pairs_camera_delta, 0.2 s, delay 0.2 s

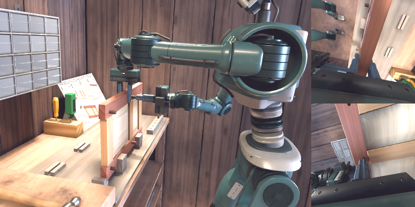R -69 -26 1088, -98 -10 19, -5 97 25, 0. L -124 -18 1047, -4 97 25, -98 -9 19, 24. Base. Camera 1279, 5 -97 -24

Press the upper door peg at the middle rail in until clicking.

R: position x=+14 y=+2 z=-2 rotation rx=+0.2 ry=+0.0 rz=-0.1 grip=+30 | L: position x=+5 y=+1 z=+1 rotation rx=+0.0 ry=+0.1 rz=+0.5 grip=-24 | base forward=+0 left=+0 turn_left=+0.0
